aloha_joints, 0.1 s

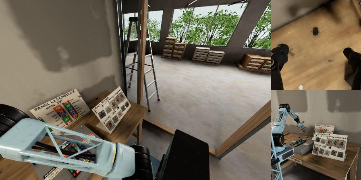R joints -34 48 -5 71 -23 51 164, 866 370 171, 36 -21 -91, -50 -87 0, 122, tips 0 -72 182, 30 102 173, 0 73 182, -30 102 173. Torso joints 526. Base. Camera -13 129 836, 44 -70 -56, -84 -53 0
[-0.593, 0.842, -0.086, 1.235, -0.407, 0.890, 2.863, 0.80, 0.000, -0.072, 0.182, 0.030, 0.102, 0.173, 0.000, 0.073, 0.182, -0.030, 0.102, 0.173, 0.526, 0.000, 0.000, 0.000]

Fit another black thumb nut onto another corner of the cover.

[-0.593, 0.842, -0.086, 1.236, -0.407, 0.890, 2.863, 1.00, 0.000, -0.090, 0.176, 0.030, 0.090, 0.178, 0.000, 0.091, 0.177, -0.030, 0.090, 0.178, 0.526, 0.000, 0.000, 0.000]
